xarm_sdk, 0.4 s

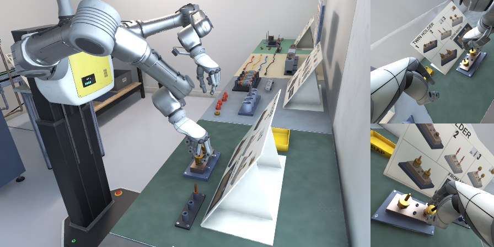R 616 -104 65, 0 -1 -100, 98 -17 0, 21, tips 16 32 133, 25 69 135, 6 69 135, -11 46 61. L 565 156 212, 0 0 -100, -94 34 0, 11, tips 15 -31 134, 16 -69 135, 7 -47 81, -10 -44 72. Base. Camera 926 -837 589, -39 81 -44, 91 40 -7
right.set_servo_cartesian([615.8, -104.0, 65.4, 179.8, 0.5, 79.9])
right.set_gripper_position(174)
right.move_thumb(15.5, 31.7, 133.4)
right.move_index(25.3, 68.9, 135.3)
right.move_middle(6.1, 69.4, 135.0)
right.move_ring(-10.6, 46.4, 60.6)
left.set_servo_cartesian([564.9, 156.2, 212.5, 179.9, 0.2, -110.1])
left.set_gripper_position(87)
left.move_thumb(15.4, -31.4, 134.0)
left.move_index(16.3, -69.0, 135.1)
left.move_middle(6.9, -47.2, 80.5)
left.move_ring(-10.4, -43.9, 71.5)
base.move(0.0, 0.0, 0.0)

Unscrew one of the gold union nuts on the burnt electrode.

right.set_servo_cartesian([614.7, -105.3, 66.1, 180.0, -0.3, 117.8])
right.move_thumb(15.5, 30.6, 133.5)
right.move_index(25.3, 70.1, 135.3)
right.move_middle(6.0, 70.4, 135.0)
right.move_ring(-10.6, 46.5, 60.6)
left.set_servo_cartesian([565.4, 155.4, 212.0, 179.9, 0.3, -110.1])
left.set_gripper_position(86)
left.move_thumb(15.4, -31.7, 133.8)
left.move_index(15.8, -69.3, 135.0)
left.move_middle(6.8, -47.3, 80.4)
left.move_ring(-10.4, -43.9, 71.6)
